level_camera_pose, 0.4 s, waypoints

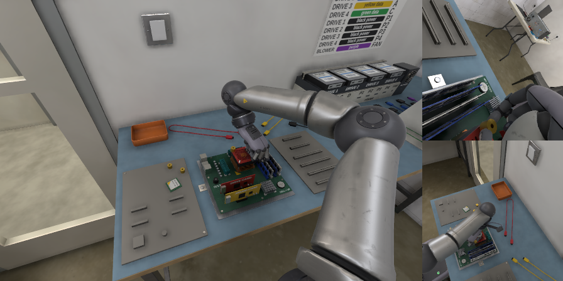R 130 419 384, 0 100 0, 60 0 -80, 4, tips 15 27 90, 15 49 92, 5 38 53, -8 35 47. Base. Head -30 42. Camera 478, 0 67 74, 100 0 0
R533605346500600500560500420004t500500500i500500500m500500500r500500500 B500500500 E500500

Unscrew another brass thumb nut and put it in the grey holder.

R534605347500600500599500513000t500507497i502491495r500499500 B501501500 E499500
